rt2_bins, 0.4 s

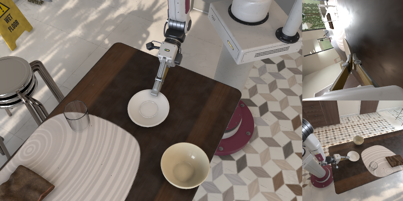R 494 240 54, 54 70 -47, -29 -38 -88, 2. Camera 692 875 913, -16 -57 -81, -96 27 0

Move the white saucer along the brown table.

0 128 128 130 128 128 128 255
